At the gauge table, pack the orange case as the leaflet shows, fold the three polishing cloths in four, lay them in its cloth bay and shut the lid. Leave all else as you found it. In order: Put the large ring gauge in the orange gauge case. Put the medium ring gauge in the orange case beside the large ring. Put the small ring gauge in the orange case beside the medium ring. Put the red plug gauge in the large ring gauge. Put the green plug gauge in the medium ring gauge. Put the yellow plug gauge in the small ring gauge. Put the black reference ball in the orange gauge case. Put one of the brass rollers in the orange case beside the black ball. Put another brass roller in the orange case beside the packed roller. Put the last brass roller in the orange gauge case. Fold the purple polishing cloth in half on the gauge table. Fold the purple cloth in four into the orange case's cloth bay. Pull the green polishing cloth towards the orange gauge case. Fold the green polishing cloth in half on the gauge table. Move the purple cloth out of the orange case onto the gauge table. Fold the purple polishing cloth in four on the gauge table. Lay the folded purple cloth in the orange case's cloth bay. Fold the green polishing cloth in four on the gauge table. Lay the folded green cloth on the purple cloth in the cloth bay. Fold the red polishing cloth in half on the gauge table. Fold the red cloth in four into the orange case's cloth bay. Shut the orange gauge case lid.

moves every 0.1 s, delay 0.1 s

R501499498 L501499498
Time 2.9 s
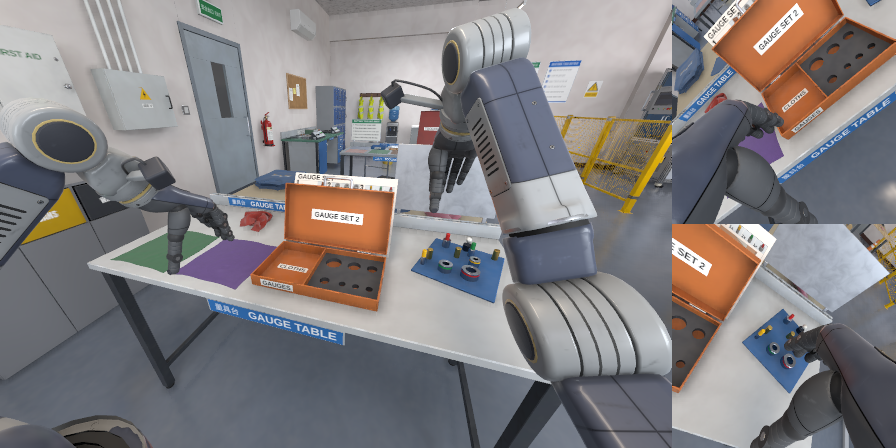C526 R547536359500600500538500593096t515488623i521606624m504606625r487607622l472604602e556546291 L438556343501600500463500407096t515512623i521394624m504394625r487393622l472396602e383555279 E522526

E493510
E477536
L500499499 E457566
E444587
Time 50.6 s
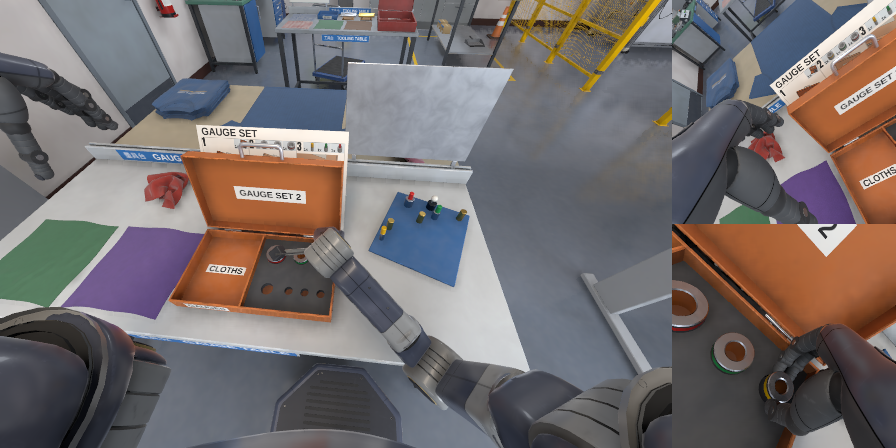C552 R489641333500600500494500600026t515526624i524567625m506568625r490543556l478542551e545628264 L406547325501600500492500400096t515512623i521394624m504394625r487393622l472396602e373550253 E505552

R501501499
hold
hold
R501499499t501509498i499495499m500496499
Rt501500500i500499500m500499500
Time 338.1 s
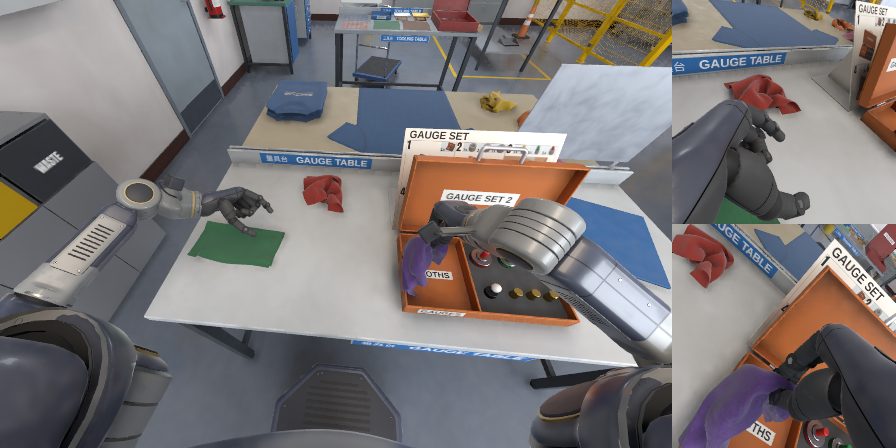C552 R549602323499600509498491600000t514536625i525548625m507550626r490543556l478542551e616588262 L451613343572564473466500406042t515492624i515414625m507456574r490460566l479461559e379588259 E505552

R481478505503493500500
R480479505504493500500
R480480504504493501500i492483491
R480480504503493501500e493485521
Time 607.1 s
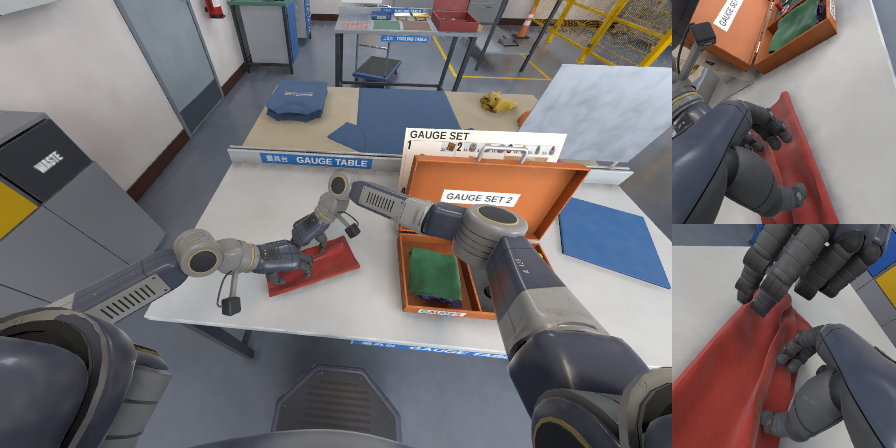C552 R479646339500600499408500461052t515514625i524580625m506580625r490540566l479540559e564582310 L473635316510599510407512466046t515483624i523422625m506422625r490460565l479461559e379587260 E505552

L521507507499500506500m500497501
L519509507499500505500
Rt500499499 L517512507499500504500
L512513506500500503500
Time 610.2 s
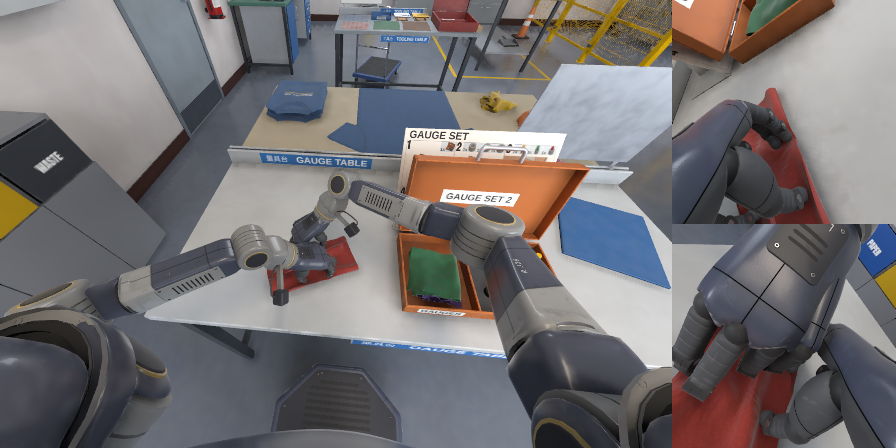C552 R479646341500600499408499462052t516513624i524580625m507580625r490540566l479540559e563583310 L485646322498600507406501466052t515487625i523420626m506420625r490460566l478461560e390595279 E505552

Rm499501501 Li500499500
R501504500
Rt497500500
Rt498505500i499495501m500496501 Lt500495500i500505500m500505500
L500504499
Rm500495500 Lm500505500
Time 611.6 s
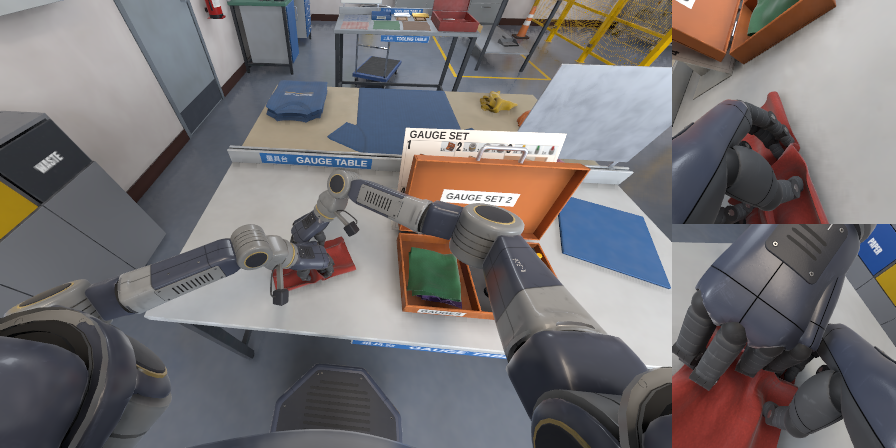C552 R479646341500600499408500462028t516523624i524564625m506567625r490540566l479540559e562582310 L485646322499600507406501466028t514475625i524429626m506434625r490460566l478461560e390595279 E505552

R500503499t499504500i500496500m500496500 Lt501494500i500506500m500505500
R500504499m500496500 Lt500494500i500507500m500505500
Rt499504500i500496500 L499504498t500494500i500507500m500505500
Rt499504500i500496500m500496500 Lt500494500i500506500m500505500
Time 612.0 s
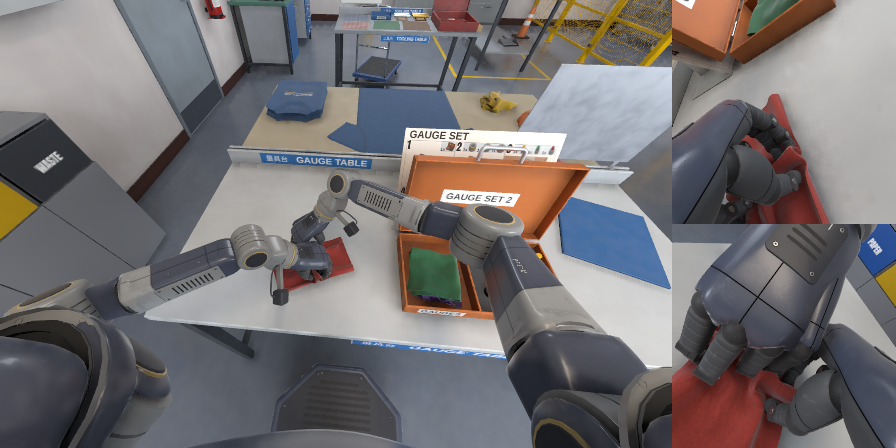C552 R479646341500600500408500462019t516526624i524560625m506561625r490540566l479540559e562583310 L485646322499600507406501466014t515467625i523436626m506441626r490460566l478461560e389595279 E505552

Rt499504500i500496500 Lt500494500i500507500m500505500
Rt499504500i500496500m500497501 Lt500494500i501506500m500505500
Rt499505500i500496500m500497501 Lt500493500i501506500m500506500
Ri500496500m500496500 Lt501492499i500501499m500506499
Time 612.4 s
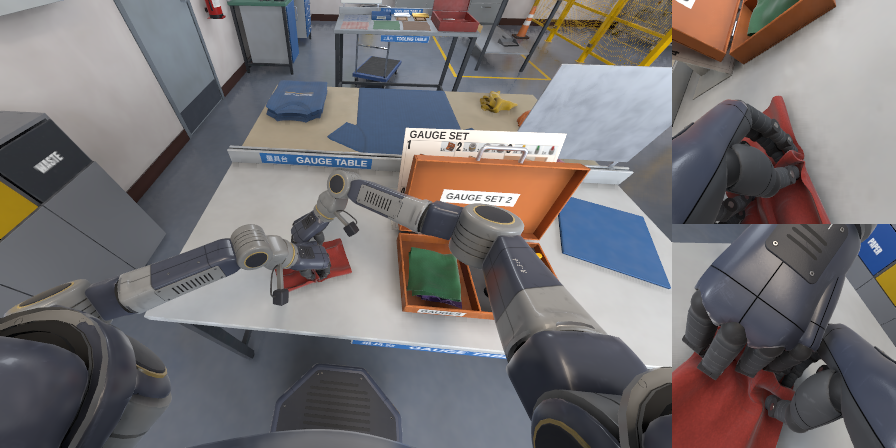C552 R479646341500600499408500462012t517530624i524556625m506558625r490540566l479540559e562583310 L485646322499600507406501466004t514463625i524442626m506445626r490460566l478461560e389595279 E505552

Rt498504500i500495500m500496500 Lm500507499
Rt498505500i500495500m500496500 Li499504499m500504498
R501504499t498505500i500495499m500496500 Lt502484494i499509498m499507496r500500498l501500498
Rt498501499i499495498m500495500 Lt503476490i498513496m499511493r500500497
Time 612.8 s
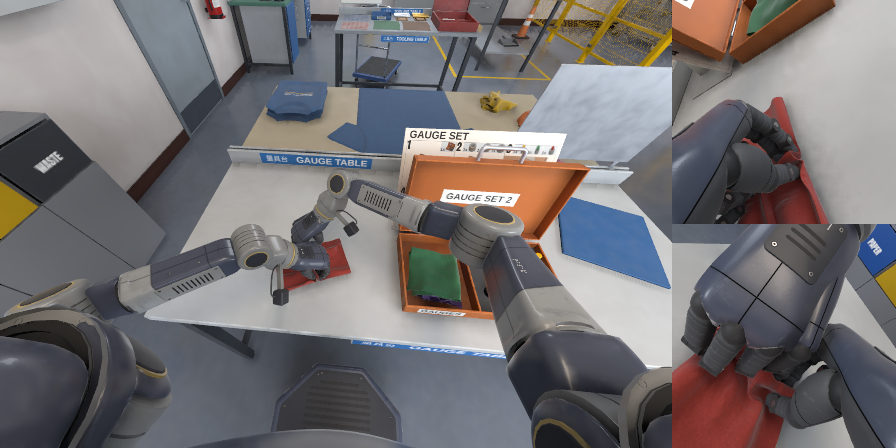C552 R479646341500600499408500462006t517532625i524552626m506554625r490540566l479540559e562583310 L485646322498600507406501466003t514462626i523443626m506447627r490460566l478461560e390595279 E505552

R501504499t498501499i499498499m500495500 Lt503472488i498514495m499513493l501500497
Rm500495500 Lr500500497
Rt499504499m500500499 Lr500500497l501500497
Rt500513497i499496499m500497498r500500498l500500499 L500503498
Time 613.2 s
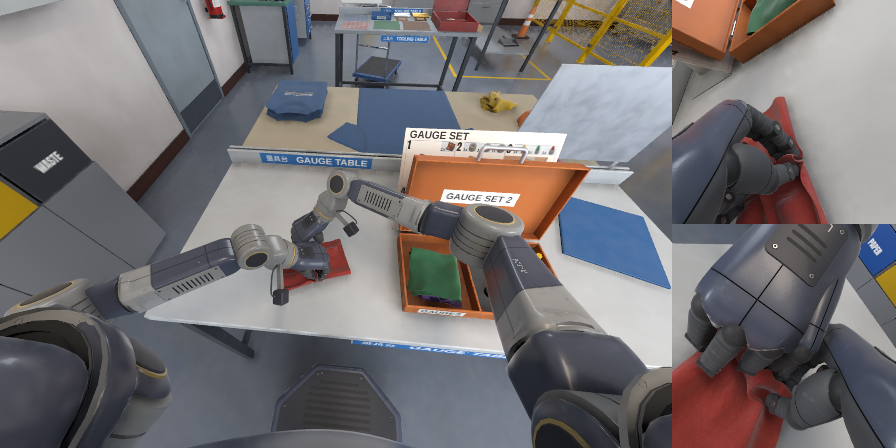C552 R479646341500600499408500461004t516531625i524550625m506549625r490540566l479540559e562583310 L485646322498600507406501466000t515461625i525446625m508447626r490460562l479461557e390595279 E505552

Rt500521493i497492496m499493495r500500497l500500497 L500504498r500500497l500500498
Rt501525491i497489495m499490494 Ll500500498
Rr500500497 Lr500499497l500500498
Rr500500497l501501498 Ll500499498
R501504500m498490495l501501498 Lr500499498
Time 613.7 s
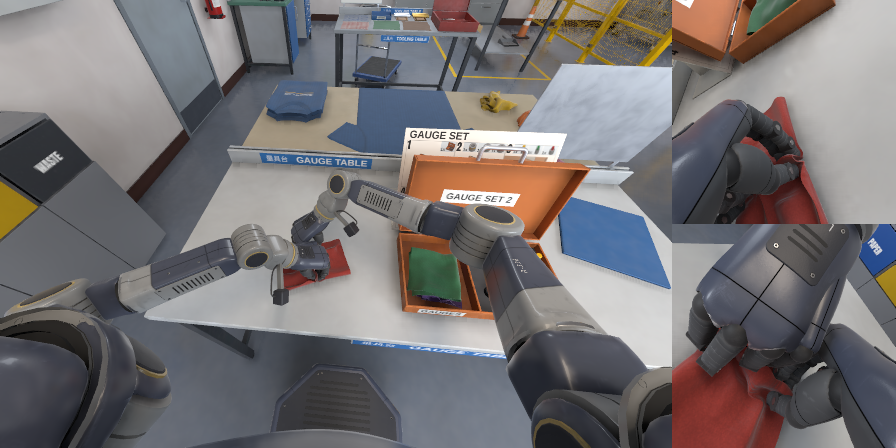C552 R479646341500600499408500462001t517534624i524550625m507550625r490540563l479540556e563583310 L485646322498600507406501466000t515461625i525446625m508447626r490460559l479461553e390595279 E505552

Rr500500497l501501498 Lr499499498l500499499
Rl500500498 Ll500499499
Rr500501497l500500498 L500503498r499499499
Rl500500498 Lr500498499l500499499
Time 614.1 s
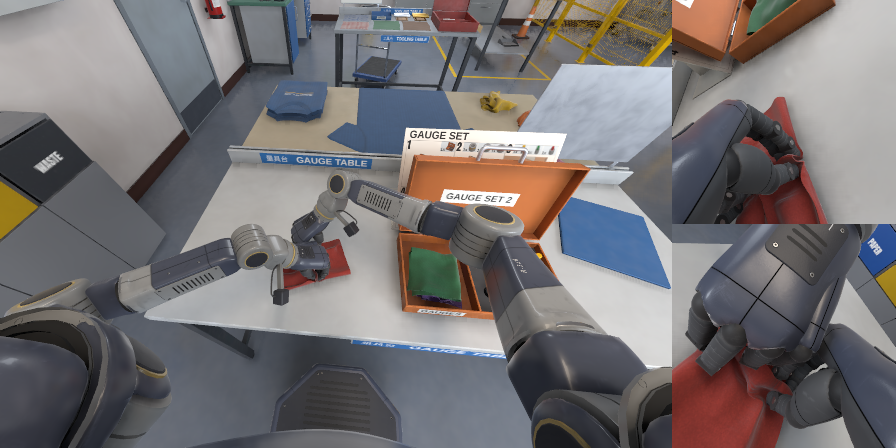C552 R479646341500600499408500462001t517534624i525550625m504550625r490540559l479541554e562583310 L485646322498600507406501466000t515461625i525446625m508447626r490458557l478459552e390595280 E505552

Rr500501498l500501498 L500504498
Rr500501498
hold
Rr499501499
Rr499502499
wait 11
R501500499 L500500498
R501496499 L500497498
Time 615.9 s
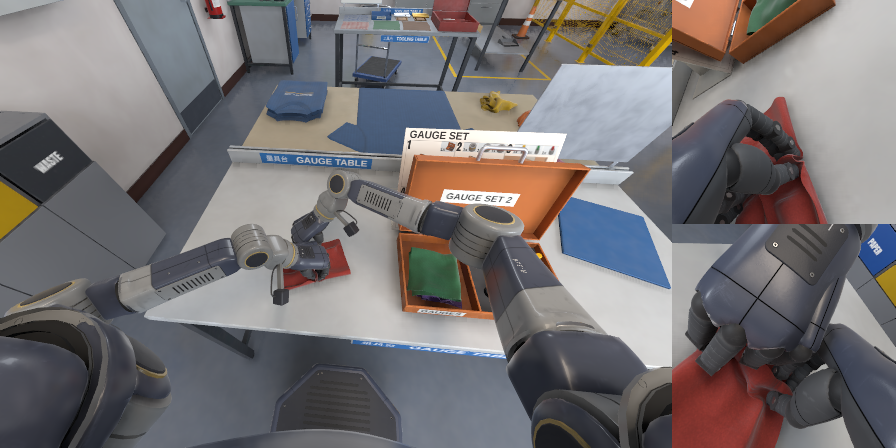C552 R479646341500600499408500462001t517534624i525550625m504550625r490543556l478542551e562583310 L485646322498600507406501466000t515461625i525446625m508447626r490457556l478458551e390595280 E505552

R501491500 L500491498
R501486499 L500486498
R501484499 L501485498
R501485499 L502485498
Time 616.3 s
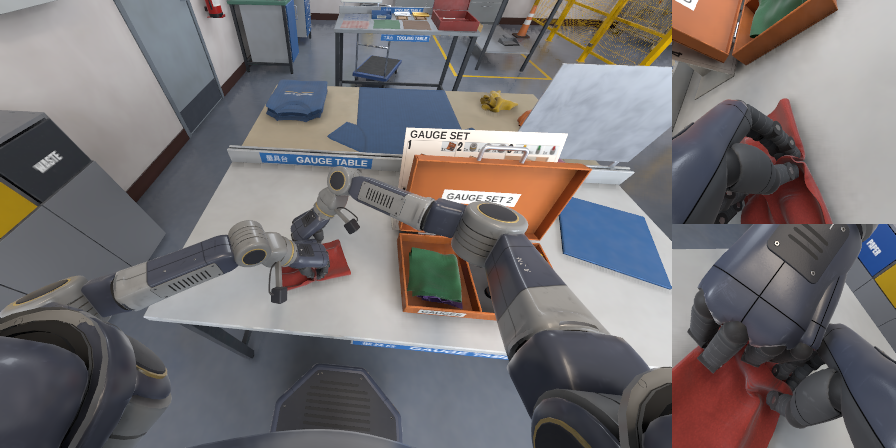C552 R479642340500600499408500461001t517534624i525550625m504550625r490543556l478542551e564580310 L484642321498600507406500466000t515461625i525446625m508447626r490457556l478458551e389593280 E505552

R501486499 L502486500
R501485500 L501486500
R501485500e500490503 L502485499
R502486500 L502485499
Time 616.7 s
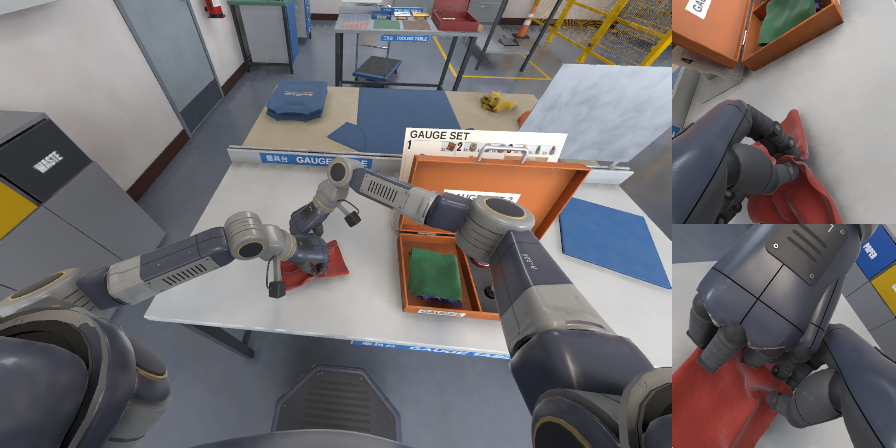C552 R479636340500600499408500462001t517534624i525550625m504550625r490543556l478542551e565577311 L485636321498600507406500466000t515461625i525446625m508447626r490457556l478458551e389591282 E505552

R502487500 L502488499
R502489500 L502489500
R502491500 L502491500
R501493499 L501494499
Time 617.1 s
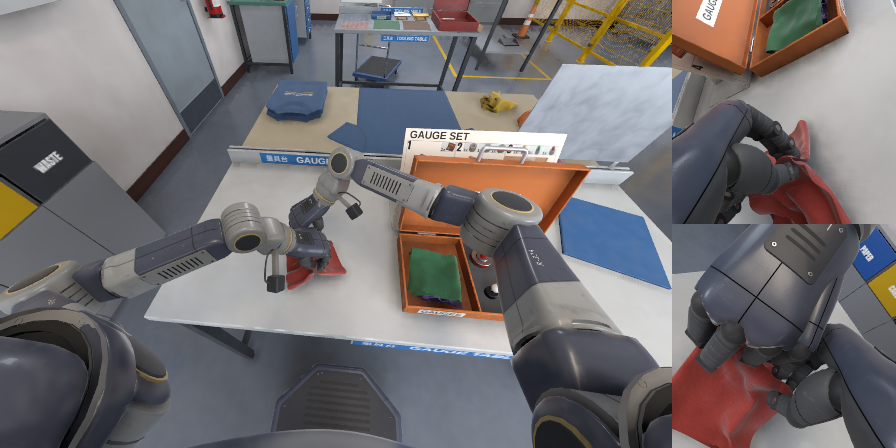C552 R480631341500600499408500461001t517534624i525550625m504550625r490543556l478542551e565575311 L485631322498600507406500466000t515461625i525446625m508447626r490457556l478458551e389589284 E505552

L501497499
R501499499
hold
hold
hold
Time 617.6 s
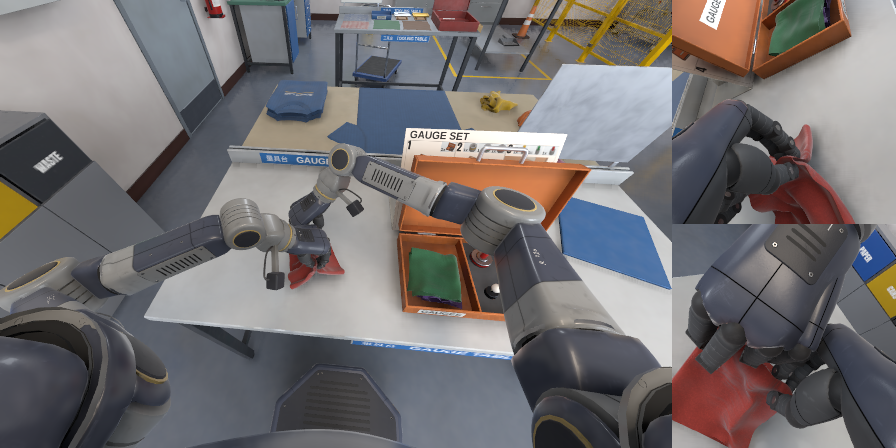C552 R480629341500600499408500462001t517534624i525550625m504550625r490543556l478542551e566575311 L485629322498600507406500466000t515461625i525446625m508447626r490457556l478458551e389588285 E505552

hold
R501493499 L501494499
R501485499 L501487499500501500500
R502479499 L501481498
R503475499500502500500e504486502 L502478499501501500500e499487509
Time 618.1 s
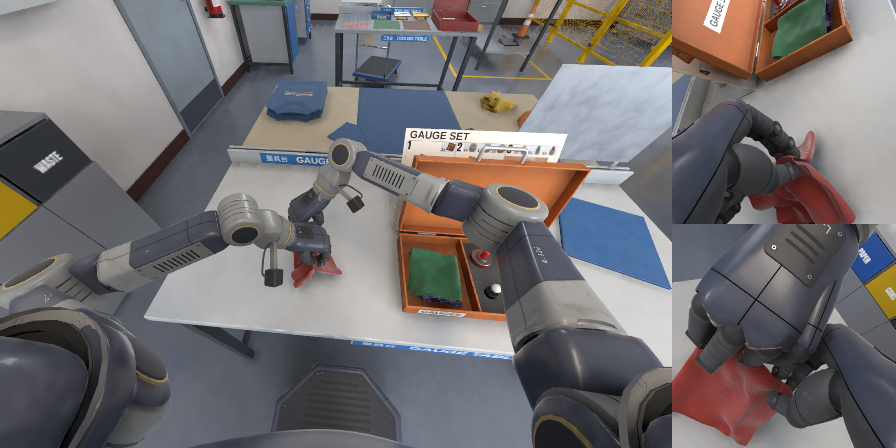C552 R480625341500600499408500461001t517534624i525550625m504550625r490543556l478542551e566573311 L485626322498600507406500467000t515461625i525446625m508447626r490457556l478458551e389587286 E505552

R504474500e505484502 L503477500501502500500e500487510
R505476500500502500500 L503478500500502500500e502487511
R507477500500504500500 L505479500500503500500
R511478501500506500500 L506479500500504500500
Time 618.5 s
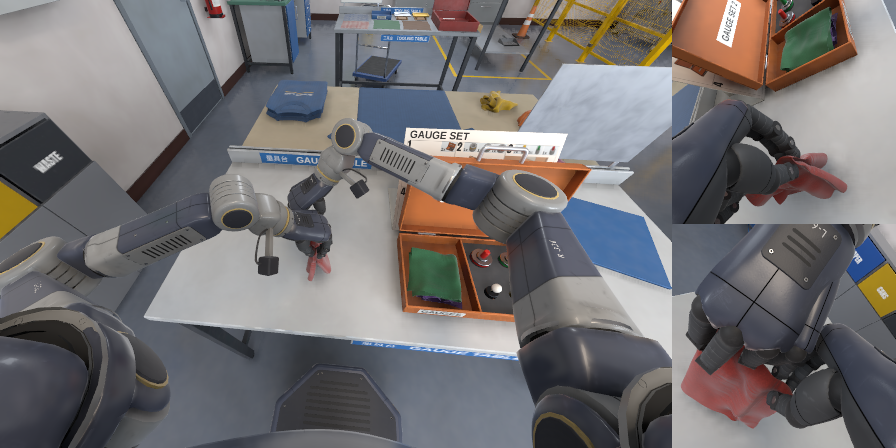C552 R482613341500600500406500466000t517534624i525550625m504550625r490543556l478542551e570566312 L487614322498600507405501470000t515461625i525446625m508447626r490457556l478458551e390580291 E505552

R517479501500507500500 L509479500500505500500
R520481501500508500500 L513480500500507500500
R522484500500508500500e522490493 L516482499500509500500
R523487499500508500500 L517485499500509500500
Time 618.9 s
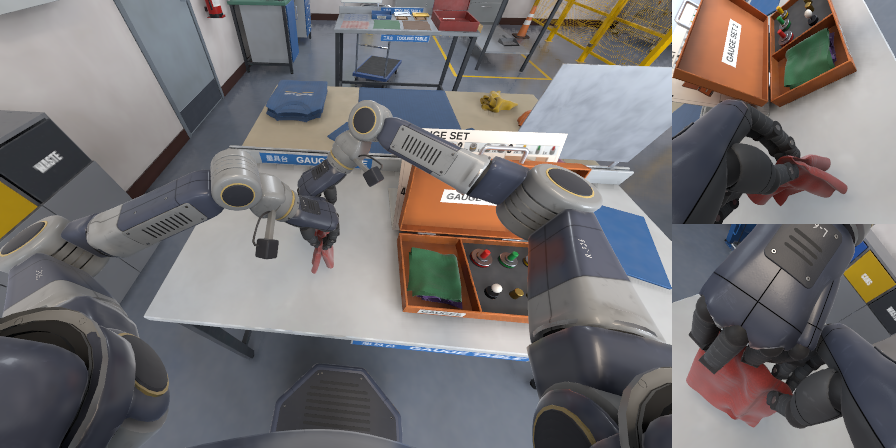C552 R489606342500600500403500476000t517534624i525550625m504550625r490543556l478542551e576563310 L491607323499600508402501479000t515461625i525446625m508447626r490457556l478458551e392576296 E505552

R523490499500508500500 L518488498500508500500
R523492498500507500500 L518491497500507500500
R524494497500507500500 L519493497500507500500e517493516
R524494497500507500500 L520494497500507500500e516494515
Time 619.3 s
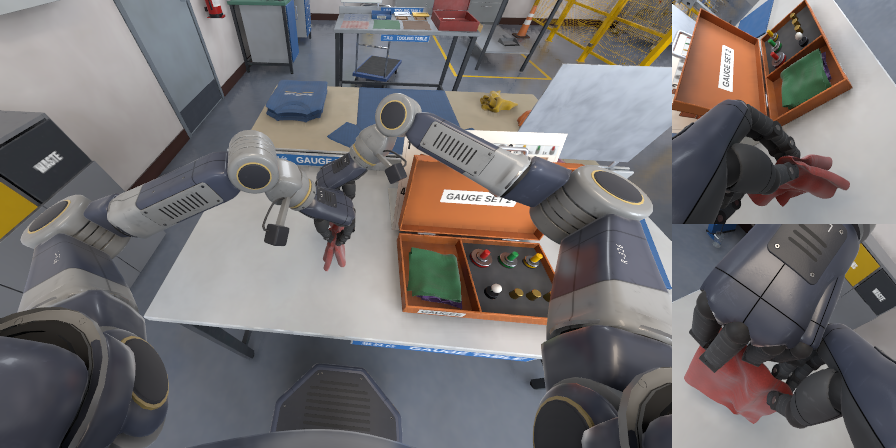C552 R499602342500600500401500487000t517534624i525550625m504550625r490543556l478542551e586561306 L498602322500600507400501491000t515461625i525447625m508447626r490457556l478458551e399573304 E505552

R525495497500506500500 L522495496500507500500e518496515
R525496496500506500500 L522496495500507500500e521494515
R524497496500505500500 L521496496500506500500
R521498496500504500500 L519497496500505500500
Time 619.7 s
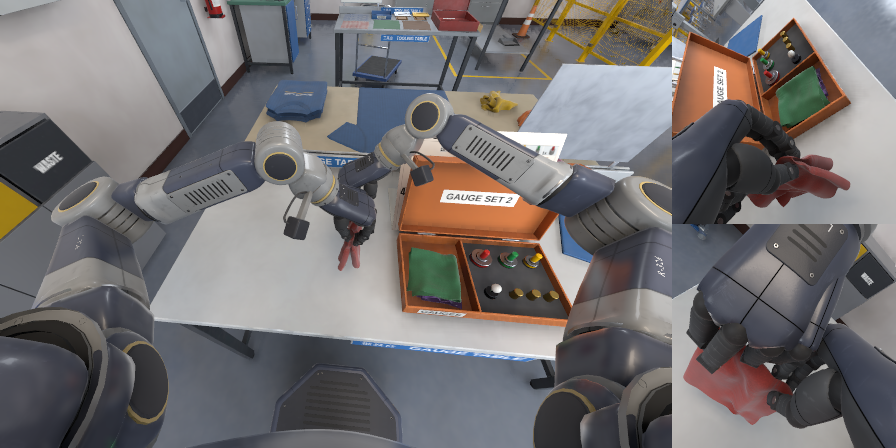C552 R510600341500600500400500497000t516534624i525550625m504550625r490543556l478542551e596560300 L508600321500600507400500501000t515461625i525447625m508447626r490457556l478458551e407570311 E505552

R516499496500503500500e511498491 L515499496500504499500
R511499497500502499500 L510500497501503499500
R505499498 L505499498
R501500499500501500500 L501499499500500500500
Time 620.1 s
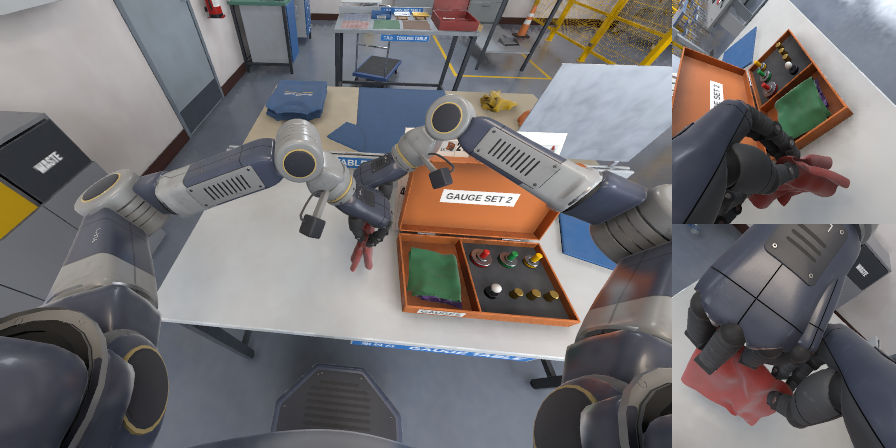C552 R516599340500600500400500501000t516534624i525550625m504550625r490543556l478542551e601560295 L514600320501600508400501507000t515461625i525447625m508447626r490457556l478458551e413569315 E505552

R499500499
hold
hold
R500499499
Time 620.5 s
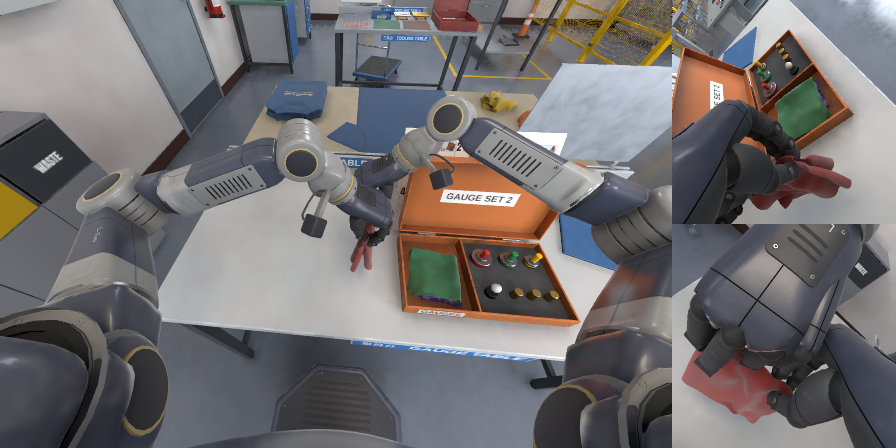C552 R516600340500600500400500502000t516534624i525550625m504550625r490543556l478542551e602560295 L514600320501600507400501507000t515461625i525447625m508447626r490457556l478458551e414569315 E505552

hold
hold
hold
hold
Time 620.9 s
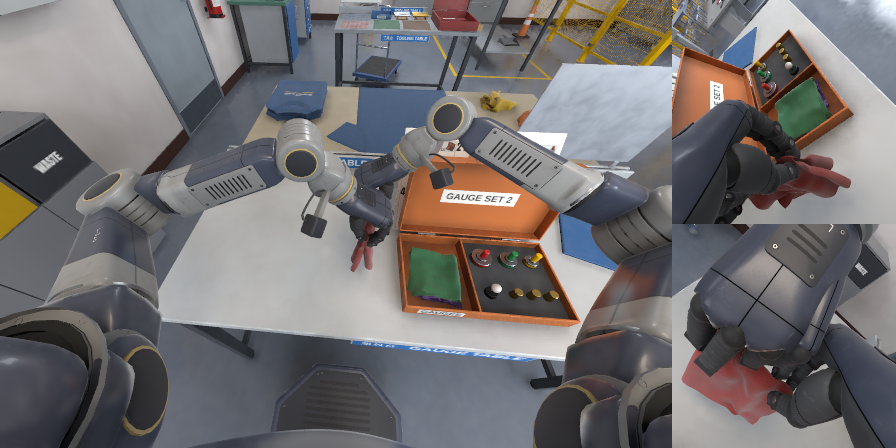C552 R516599340500600500400500502000t516534624i525550625m504550625r490543556l478542551e602560295 L514600320501600507400501507000t515461625i525447625m508447626r490457556l478458551e414569315 E505552

hold
hold
hold
hold
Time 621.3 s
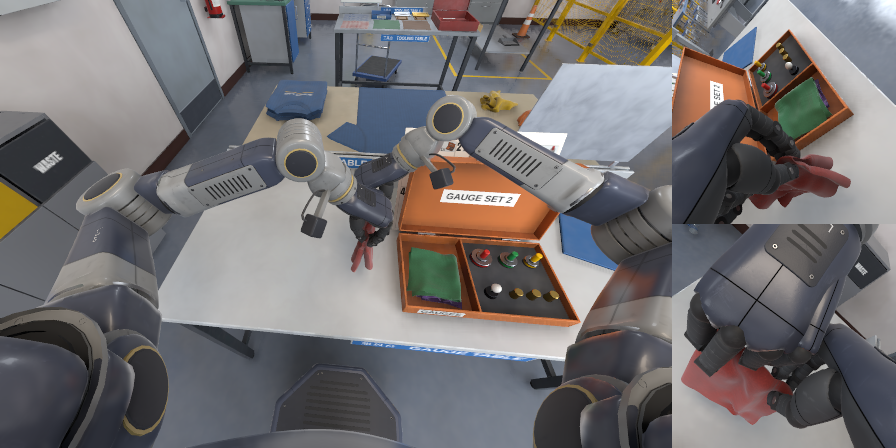C552 R516599340500600500400500502000t516534624i525550625m504550625r490543556l478542551e602560295 L514600320501600507400501507000t515461625i525447625m508447626r490457556l478458551e414569315 E505552

hold
R513499495 L512499495
R526498491 L525498491
R531498490e518502481 L531498490e527492512
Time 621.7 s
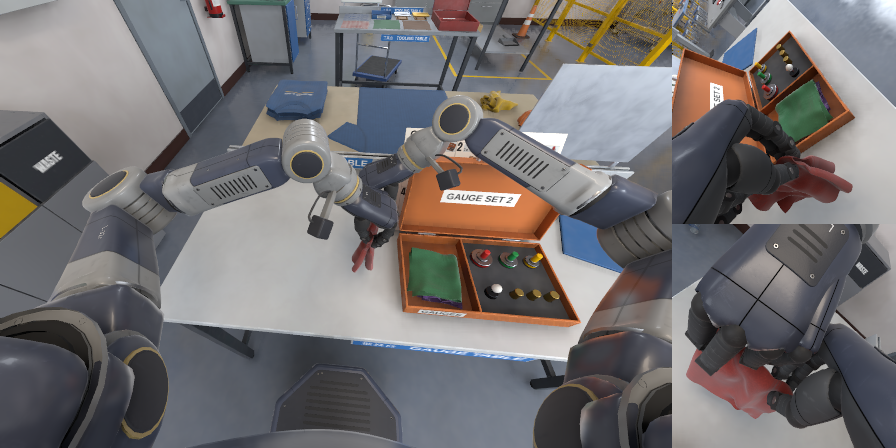C552 R520599338500600500400500502000t516534624i525550625m504550625r490543556l478542551e604560293 L518599319501600507400501507000t515461625i525447625m508447626r490457556l478458551e416569316 E505552

R531498491499500500500e516501481 L531498490e528491511
R530499491e516504481 L530499491e529495509
R530499492e514504481 L530499492e530496508
R530499493e514501481 L530498492e531496506
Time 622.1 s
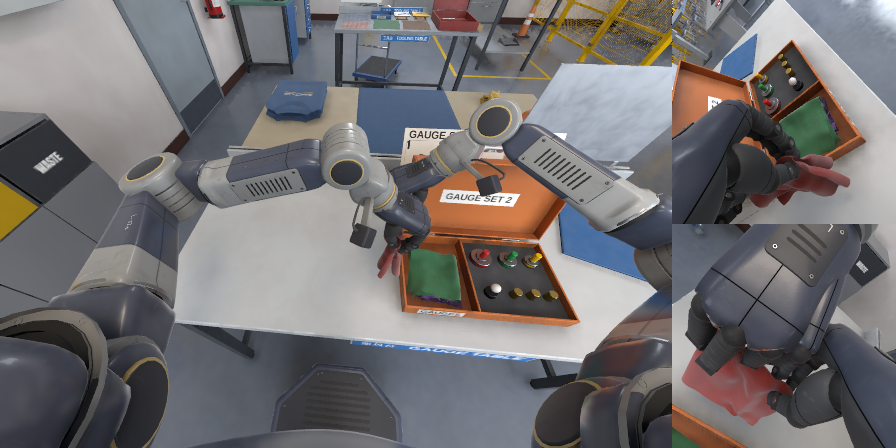C552 R534599335500600499400500502000t516534624i525550625m504550625r490543556l478542551e611562285 L531599315501600507400500507000t515461625i525447625m508447626r490457556l478458551e428566321 E505552

R531499493 L531499492e530495505
R532499492 L531499492e531496503
R531499493 L531499493e531496502
R532500493 L532500493e533497500
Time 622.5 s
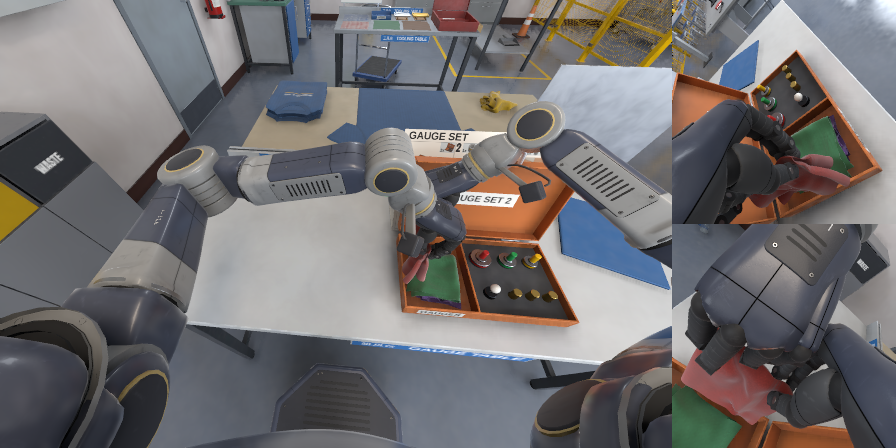C552 R548600332500600499400500502000t516534624i525550625m504550625r490543556l478542551e617563275 L546600312501600507400500507000t515461625i525447625m508447626r490457556l478458551e442564323 E505552

R535500494 L534500494e532496499
R537500495 L536500495
R537501496 L537501495
R536501497 L537500496
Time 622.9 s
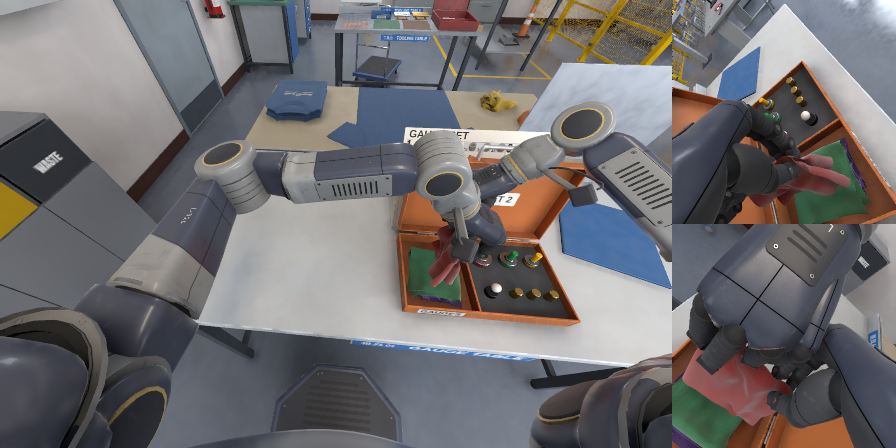C552 R564599330500600499400500502000t516534624i525550625m504550625r490543556l478542551e621564266 L562599310500600507400500507000t515461625i525447625m508447626r490457556l478458551e458561323 E505552

R534502497e504499488 L534502496
R529503497e503498491 L529502497
R524503497e502500493 L524503497
R520506497e501503495 L520506498
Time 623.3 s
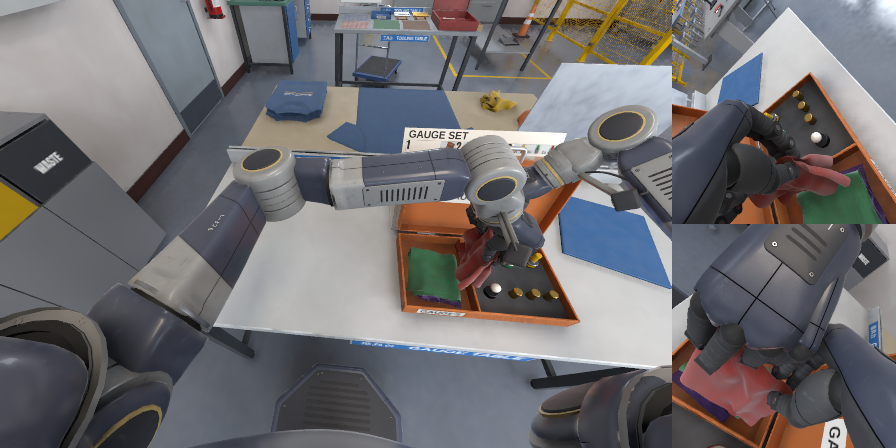C552 R579600329500600499400500502000t516534624i525550625m504550625r490543556l478542551e622565261 L576601309500600507400500507000t515461625i525447625m508447626r490457556l478458551e472561319 E505552

R516509498e500505497 L516509498
R511512498e500506497 L511512498
R507513499e500506497 L507513499
R502513499500500499500e499506501 L502513499500500498500
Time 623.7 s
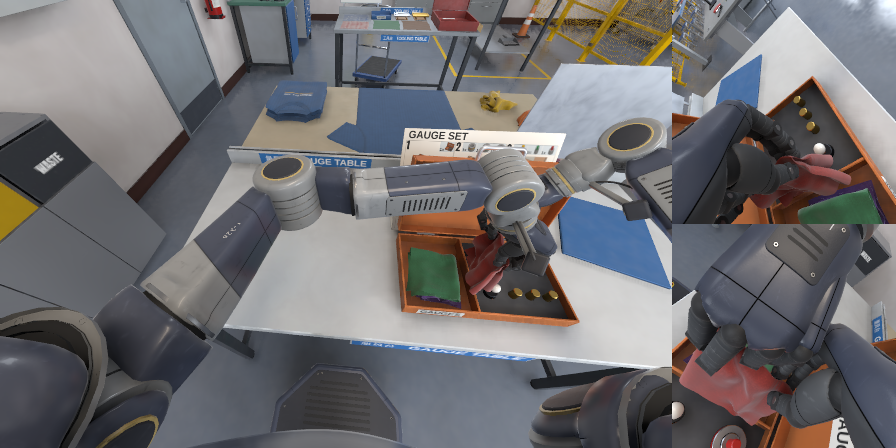C552 R585605328500600499400500502000t516534624i525550625m504550625r490543556l478542551e623567258 L583606309500600507400500507000t515461625i525447625m508447626r490457556l478458551e479562316 E505552

R498511499500500498500e499504501 L498511499
R495510500500500498500 L494510499500500498500
R494508500500500497500 L493509500500500497500
R491506500500500496500 L492506500500500496500
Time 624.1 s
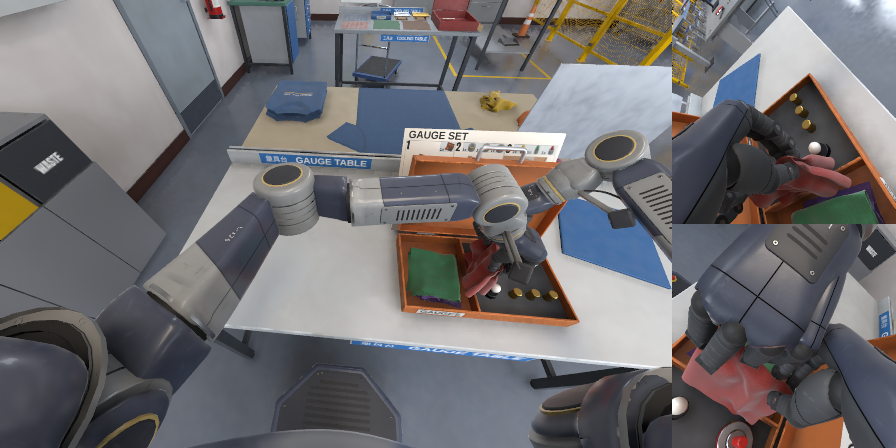C552 R585611329502600499400502502000t516534624i525550625m504550625r490543556l478542551e623569258 L583611309503600507400503507000t515461625i525447625m508447626r490457556l478458551e478566316 E505552

R489504500499500496500 L489504500499500496500
R487502500499500496500 L486503500499500496500
R485502500500500495500 L485502500500500495500e480507506
R484502500500500495500 L484503500500501495500e479506506
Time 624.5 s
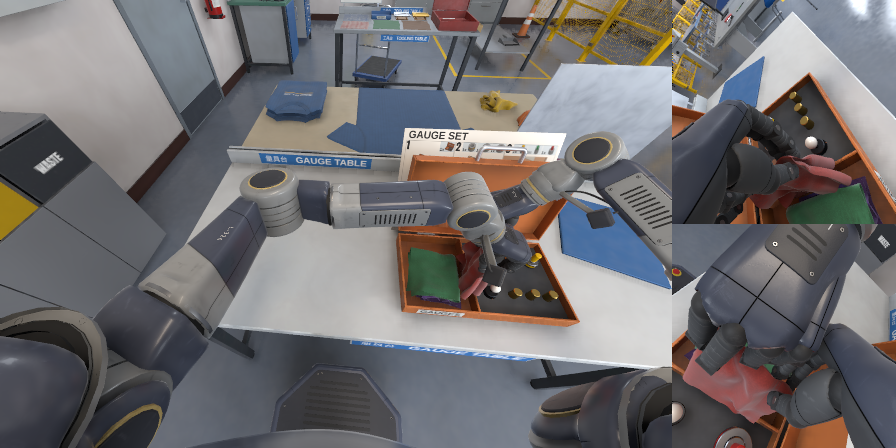C552 R581613329508600498400509502000t516534624i525550625m504550625r490543556l478542551e622569260 L578613309510599506401509507000t515461625i525447625m508447626r490457556l478458551e471570318 E505552

R485502500500500496500 L485503500499501495500
R486503500500500496500e498493509 L486503500499500496500
R487504500499500496500e498495508 L487504500500500496500
R487504500499500496500e497496510 L487505500500500496500
